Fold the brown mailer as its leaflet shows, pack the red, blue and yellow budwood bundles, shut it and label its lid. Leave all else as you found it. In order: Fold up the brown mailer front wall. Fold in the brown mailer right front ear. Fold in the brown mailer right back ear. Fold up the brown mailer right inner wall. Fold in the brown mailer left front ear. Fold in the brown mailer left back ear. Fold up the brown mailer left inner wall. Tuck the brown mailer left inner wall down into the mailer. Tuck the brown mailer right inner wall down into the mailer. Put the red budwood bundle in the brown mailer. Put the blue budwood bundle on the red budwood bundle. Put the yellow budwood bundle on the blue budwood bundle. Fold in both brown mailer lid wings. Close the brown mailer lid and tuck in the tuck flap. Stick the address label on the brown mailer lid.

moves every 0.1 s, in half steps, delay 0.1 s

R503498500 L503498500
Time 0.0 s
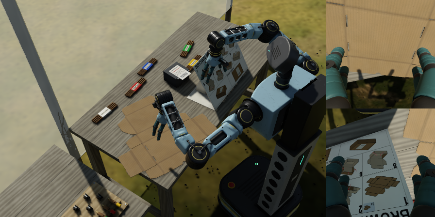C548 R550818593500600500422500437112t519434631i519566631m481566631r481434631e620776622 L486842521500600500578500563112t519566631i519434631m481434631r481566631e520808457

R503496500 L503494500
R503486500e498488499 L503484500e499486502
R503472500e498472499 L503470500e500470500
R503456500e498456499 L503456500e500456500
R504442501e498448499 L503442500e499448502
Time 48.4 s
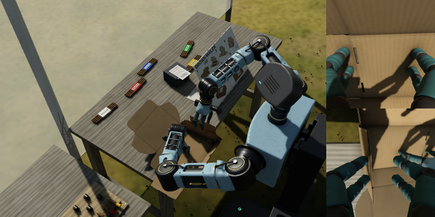C548 R530834529492599487446485417039t519473631i519528631m481528631r481473631e599758571 L500870497500600500559500581099t518558631i519442632m481446632r481558631e491792424

R470530487517500491500t500499500r500499500e431494469 L498424476500494500500m500498499
R471566475512500491500 L496422472501492498500t501500500i500500499m500495498r500501500
R480568480 L496436476
R491546488503500500500 L498462486500496500500
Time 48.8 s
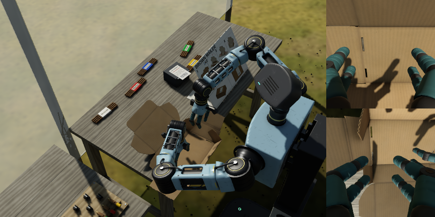C548 R525842526498600495445495417040t519472631i519528631m481528631r481473631e588760566 L499858493500600501556499583099t518558631i519442631m481444631r481558631e487788418

L502484494e497486498
hold
hold
R501500498
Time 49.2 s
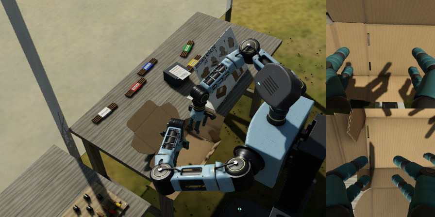C548 R525844526497600496445495416040t519472631i519528631m481528631r481473631e587760565 L499856492500600500555500584099t519558631i519442631m481442631r481558631e487786418

hold
hold
hold
R504498498
L501502498
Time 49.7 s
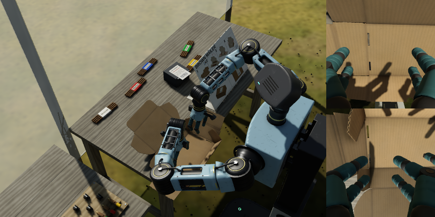C548 R525844526497600496445495416040t519472631i519528631m481528631r481473631e587760565 L499856492500600500555500584099t519558631i519442631m481442631r481558631e487786418

R503500500
R503500500
hold
hold
R499506494t500488500i500512500m500512500r500487500 L496480479500536500500t500488500i500513500m500512500r500488500
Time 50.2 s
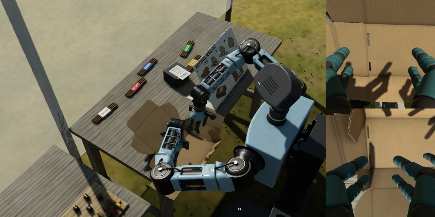C548 R525844526497600496445495416040t519472631i519528631m481528631r481473631e587760565 L499856492500600500555500584099t519558631i519442631m481442631r481558631e487786418

R495514491501500498500t500476500i500524500m500524500r500476500 L492460458500574500500
R493518487t500473500i500529500m500529500r500471500 L489446443500600500500t500488500i500512500m500512500r500488500
R493520487504502498500t500480500 L487446439500608500500t500488500i500512500m500512500r500489500
R493520487 L488454440498610499500t500488500i500512500m500512500r500488500e493460444
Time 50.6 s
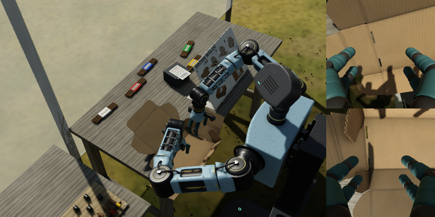C548 R524847525498600496445496416085t519449631i519550632m481550632r481450631e584762564 L497849486500600501584500554075t519545631i519454631m481453631r481547631e485781409

R493520487t500496500 L493462444497610500500t500488500i500512500m500512500r500488500
R491520488503500500500 L498474448497610500500t500489500i500512500m500512500r500488500
R494520488 L500482452498610499500t500495500i500505500m500506500r500489500
R494520488503502500500 L501488453498610499500t500495500i500505500m500505500r500495500
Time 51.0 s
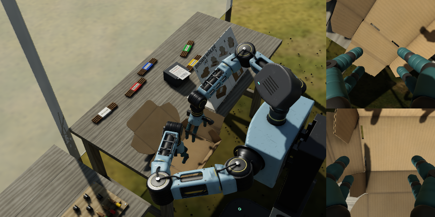C548 R523850522499600498445498417100t519442631i519558631m481558631r481443631e581764562 L496843476500600500600500490048t519531631i519467631m481467631r481534631e485776400

R494520488501502498500 L503490454500610500500t500499500i500501500m500501500r500499500
R496522489 L504492455500610500500t500494499i500509499m500509499r500493499
R495524491501500498500 L503492457500610500500t500499500i500503500m500503500r500498500e508484461
R496524492 L506494459499610502500t500494499i500508499m500509499r500491499e508486463
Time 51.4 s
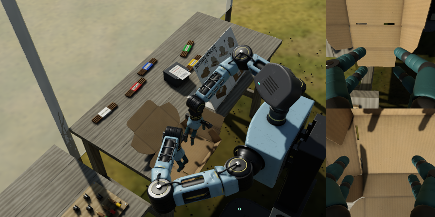C548 R521855520500600499444499417100t519442631i519558631m481558631r481442631e578766560 L496842467500600501566500425037t519527631i519473631m481473631r481527631e486774392

R496522495 L508496461499610502500t500502500i500499500m500499500r500501500e509484466
R499524494502500501500 L511500463497610500500r500501500
R501524496 L514502465498610499500
R501524498 L516504467498610499500
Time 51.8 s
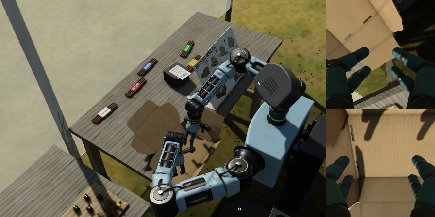C548 R520859519500600500444500417100t519442631i519558631m481558631r481442631e576769558 L497841461500600500515500401038t519528631i519473631m481473631r481527631e488772386

R501524498 L517504465500610500500
R501526498 L517504465500610500500
R501524498 L516506467500610500500
R501524498 L515508468502608501500
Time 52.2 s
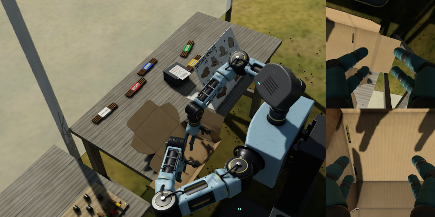C548 R520864519500600500444500417100t519442631i519558631m481558631r481442631e575771557 L499842455500600501444501417040t519528631i519472631m481472631r481528631e490772380

R501524498 L513512470504608501500e516490467
R503526500 L509516472510610500500e522492459
R503526500 L505518474513610500500
R503528500 L502520474514610498500
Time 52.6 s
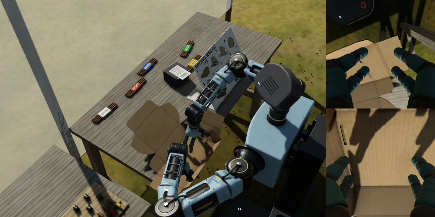C548 R520868519500600500444500417100t519442631i519558631m481558631r481442631e575774556 L501845450502600504408503462040t519528631i519472631m481472631r481528631e494771373

R501530498 L501522476516608499500
R503530500e493516489 L501524476517608498500
R503528500e495514491 L504528478517604498500
Re493510492 L509544485513582500500
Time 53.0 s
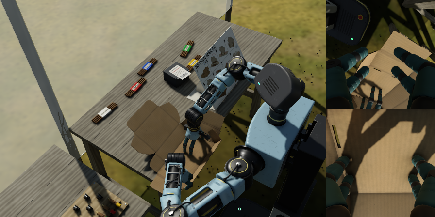C548 R520872519500600500444500417100t519442631i519558631m481558631r481442631e574776555 L501849446508599511404505526040t519528631i519472631m481472631r481528631e499771367

L516562492508556499500
R503522502 L519574502503530500500
Rr500500501 L520572503
L516550502500504500500
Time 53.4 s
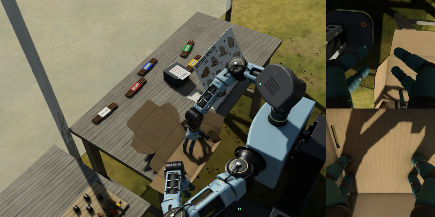C548 R520872519500600500444500417101t519441631i519558631m481558631r481442631e574776555 L504859444513598512417504556040t519528631i519472631m481472631r481528631e497775369

Rt500501501m500501500 L509524502
hold
Rt500502501
hold
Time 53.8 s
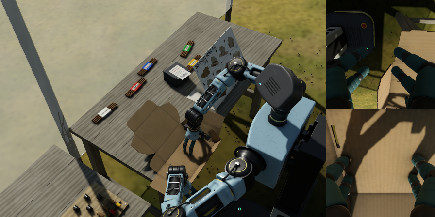C548 R520872519500600500444500417101t519441631i519558631m481558631r481442631e573776555 L505864444513598512417504556040t519528631i519472631m481472631r481528631e497776370

Ri500501500
hold
hold
L498500506
Rr500501500
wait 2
Rt499502501i500501500m500501500
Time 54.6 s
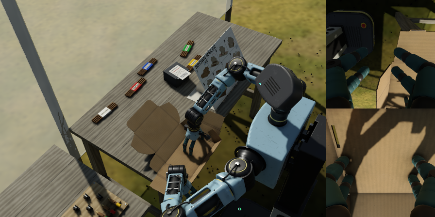C548 R520872519500600500444500417101t518442631i519558631m481558631r481442631e573776555 L505864445513598512417504556040t519528631i519472631m481472631r481528631e496776370

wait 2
L502504520505500509500
Rt500503501 L507510536511500516500
L512512550514500521500
Rm500501500r500500499 L512510553516500522500e484514531
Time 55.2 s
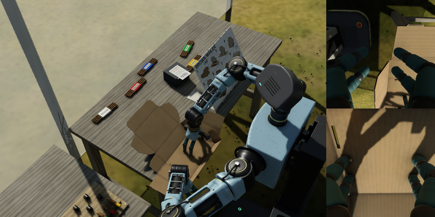C548 R520872519500600500444500417100t518442631i519558631m481558631r481442631e573776555 L506865449505598517417495556040t519528631i519472631m481472631r481528631e495777373

Rt500503501 L506504545514500518500
Rt500503500i500501500 L493496535510500513500
L475488532504500501500
Rm500501500 L462480536501502488500
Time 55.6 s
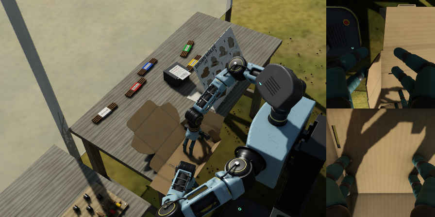C548 R520872519500600500444500417101t519442630i519559631m481559631r481442630e573776555 L504865457498597523418485556040t519528631i519472631m481472631r481528631e493778376

Rr500500501 L458476544500502480500
L465474551500502477500
L479476557500500477500
L491480561500500480500m500502500
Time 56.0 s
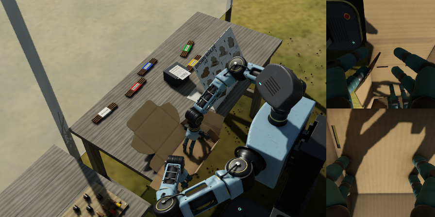C548 R520872519500600500444500417101t519442630i519559631m481558631r481442631e574776555 L499861465511597523418496556040t519528631i519472631m481470631r481528631e490777382

Rt500503501 L505484562504500485500m500503500
Rt499503502 L518488562506500489500
L525494555509500492500
L529498548511500493500
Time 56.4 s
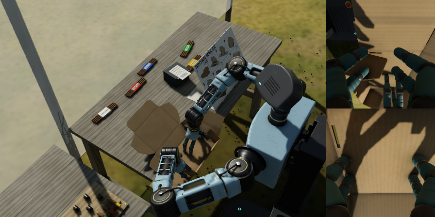C548 R520872519500600500444500417101t518442631i519558631m481558631r481442631e573776555 L502859475518595526418500557040t519528631i519472631m481472631r481528631e487779390

Ri500500501m500500501 L533504539509500495500m500502500
L535508530506500495500e496506522
L533510523505500496500
Rt500503501 L528510516505500496500
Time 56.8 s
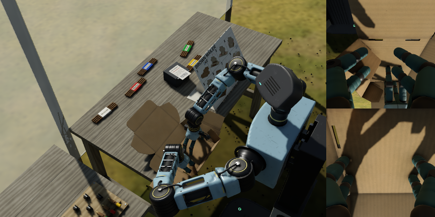C548 R520872519500600500444500417100t518442631i519558632m481558631r481442631e573776555 L508860480521593530418500557040t519528631i519472631m481474631r481528631e487780394

L520508510m500499500
Ri500500499 Lm500498500
Rm500500499
Lm500498500
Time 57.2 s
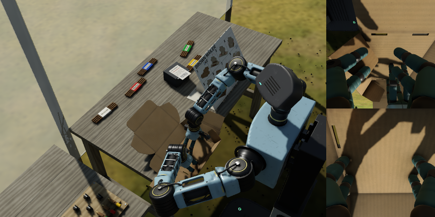C548 R520872519500600500444500417100t519442631i519558631m481558631r481442631e573776555 L510861481521593531418500557040t519528631i519472631m481474631r481528631e487781395

Lm500498500
Lm500498500
Lm500498500
Ri500500501m500500501 Lm500498500
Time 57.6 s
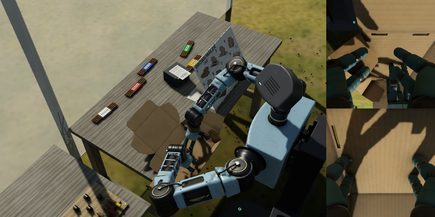C548 R520872519500600500444500417101t519442631i519558630m481558630r481442631e573776554 L510861481521593531418500557040t519528631i519472631m481472631r481528631e487781395

L500502500m500498500
hold
hold
Ri500499501m500499501
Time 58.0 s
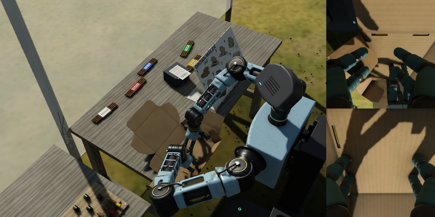C548 R520872519500600500444500417101t519442631i519558631m481558631r481442631e573776555 L510861481521593531418500557040t519528631i519472631m481472631r481528631e487781395

hold
hold
L470486474492500504500
L437470448484500511500
L404464438480500512500
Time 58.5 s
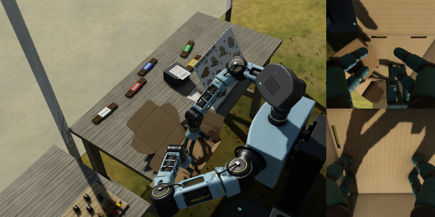C548 R520872519500600500444500417100t519442631i519558631m481558631r481442631e573776555 L505859477519594528418500557040t519528631i519472631m481472631r481528631e487779392

L388468446479500514500
L377476460479500514500m500501500
L373484475477500513500
L374498503476500512500e482486559
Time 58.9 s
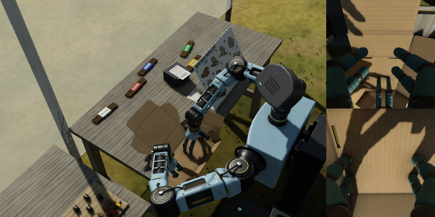C548 R520872519500600500444500417100t519442631i519558631m481558631r481442631e573776555 L485855469512598516418500557040t519528631i519472631m481471631r481528631e487775389

Ri500499500 L377510531474500508500e478498597
L382522558472500506500e482510631
L393532569474500505500
L423562559481500505500
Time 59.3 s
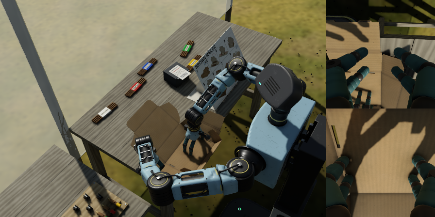C548 R520872519500600500444500417100t519442631i519558631m481558631r481442631e573776555 L464858476509600501418507556040t519528631i519472631m481472631r481528631e484776409

L454586540488500503500
L477574520
L495542509
Rt499504501 L531516509497500500500
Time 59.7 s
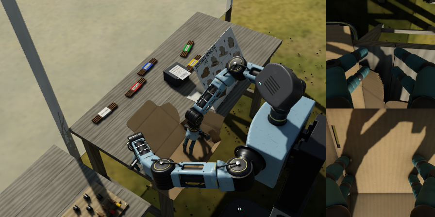C548 R520872519500600500444500417101t519442631i519558631m481558631r481442631e573776555 L459869481508600495418510556040t519528631i519472631m481472631r481528631e487784422

L563506511497500498500
L561502512
L541496509498500496500
L526482500501500496500e494484485
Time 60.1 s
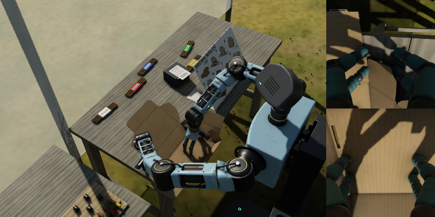C548 R520872519500600500444500417101t518442631i519558631m481558631r481442631e573776555 L468869482510599494418512556040t519528631i519472631m481472631r481528631e487783421

L523470493506500495500
L527462491515500497500
L535460494522498497500
Rt500504502 L542464505527498501500
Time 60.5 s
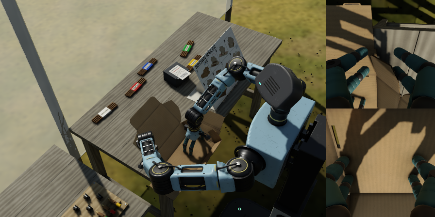C548 R520872519500600500444500417101t518442631i519558631m481558631r481442631e573776555 L473863481511599503418507556040t519528631i519472631m481472631r481529631e485780413

L547470514530500503500r500498500
L548478527532500505500
Rm500499500 L546486536532500505500
L542494543529502502500
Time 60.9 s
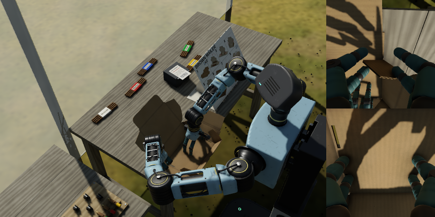C548 R520872519500600500443500418101t519441631i519558631m481558631r481442631e573776555 L481860485508597521417495555040t519528631i519472631m481471631r481529631e485779403

Rt500505501 L538500549528504499500
L535506553522506497500e501512511
Rt499507501 L530512549516506495500r500495499e500510523
Rt499507501i500499501 L518518539512504494500r500496499e501514521
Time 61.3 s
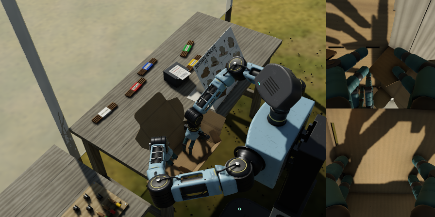C548 R519872519500600500443500418102t519441631i519559631m481558631r481441631e573776555 L486861493510594533418489556040t519528631i519472631m481472631r481528631e485780404

Rr500502500 L511520529511502493500
Rm500499501 L504514518
Rt499507502 L503508510r500499500
Ri500497501
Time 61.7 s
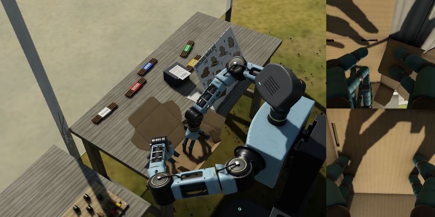C548 R520872519500600500443500418102t519441630i519560631m481559631r481441631e574776555 L487863497513592537418489556040t519528631i519472631m481472631r481526630e486783406

Rr500502501 Lr500501500
Ri500496501m500498501 Lr500501501
Rt499507502 Lr500502501
L489492481493500499500
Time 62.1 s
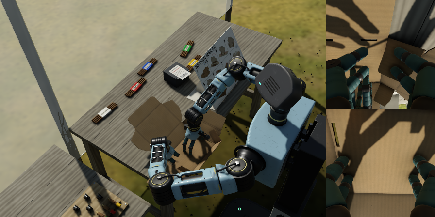C548 R520872519500600500443500418102t519441631i519559631m481559631r481441631e574776555 L487863496513592536418489556040t519528631i519472631m481472631r481527631e486783406

L469474448478500498500
Rt498508503i500496502 L459462420471492495500r500502500
Ri500495502r500503501 L464462409472482491500
L478470412480472487500r500501500
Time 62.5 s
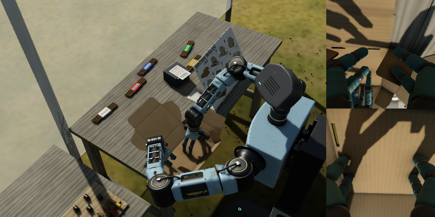C548 R520872519500600500442500418102t518441631i519559631m481558631r481441631e573776555 L481857483514596524414500551040t519528631i519472631m481472631r481528631e485779401

Rm500498501 L493478421488464486500
Rt499505501i500496501m500497501 L502484428494460485500
Rt500506501i500492502m500492502r500508502 L507488432497458485500
Rt500509501i500487502m500486502r500514502 L508490435498458483500e520484435
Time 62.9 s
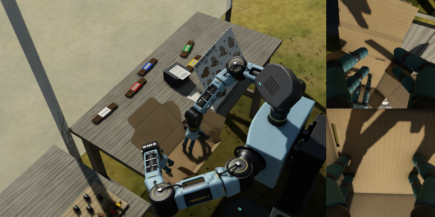C548 R520872519500600500442500418102t518441631i519559631m481558631r481441631e573776555 L481855472516596524406508533040t519528631i519472631m481472631r481529631e488776389

Rt500510502i500485502m500485502r500516502 L508492438498458483500
Rt500509502i500486502m500487502r500514502 L510496442498458480500
Rt500507502i500490502m500491502r500510502 L512500446498458480500
Rt500506501i500493501m500493501r500508501 L512506451498460480500
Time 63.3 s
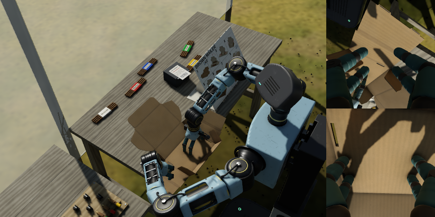C548 R519872519499600500443500418100t519441631i519557631m481556631r481443631e573776555 L482854461520594528402519507040t519528631i519472631m481472631r481529631e492774378

Rt500504501i500495501m500495501r500506501 L513512457499460479500
Ri500496501m500496501r500505501 L515518461497462478500
Rt500503501i500497501m500499501r500502501 L515522464498462476500
Rt500502501i500498501 L517524468498462476500
